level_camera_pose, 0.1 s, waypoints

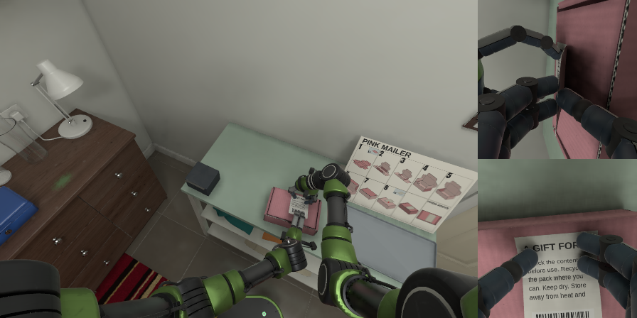R 256 904 430, 1 100 3, 95 0 -32, 34, tips 0 -26 145, 12 25 146, -12 25 147. L 227 888 344, 36 31 88, -14 95 -27, 0, tips 0 8 144, 12 -7 146, -12 -5 146. Base. Head 0 54. Camera 987, -1 82 57, 100 1 0
R564726358501600503595500468034t500500500i500500500m500500500 L557722336536531588486595473000t500500500i500500500m500500500 B500500500 E500500

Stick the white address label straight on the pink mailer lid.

R564727357502600505595500468034m500499500 L557722336535531589487595472000t500494497i500504498m500507497
